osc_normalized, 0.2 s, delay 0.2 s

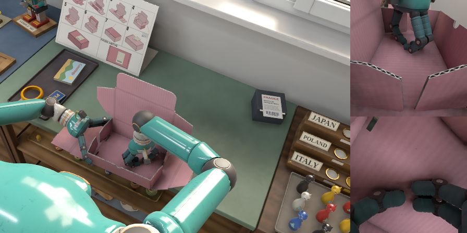R 467 -30 758, 0 1 -100, -71 70 0, 7, tips 0 -12 126, 12 11 127, -12 12 127. L 457 101 795, 4 -96 -28, -100 -4 0, 126, tips 0 95 131, 12 -99 131, -12 -95 134. Base. Camera -152 -328 1861, 61 20 -77, 44 -89 11

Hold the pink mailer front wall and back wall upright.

[0.004, -0.028, 0.107, -0.003, -0.003, 0.048, 0.80, 0.000, 0.000, 0.000, 0.000, 0.000, 0.000, 0.000, 0.000, 0.000, 0.000, 0.000, 0.000, 0.000, 0.000, 0.000, -0.99, 0.000, 0.000, 0.000, 0.000, 0.000, 0.000, 0.000, 0.000, 0.000, 0.000, 0.000, 0.000]
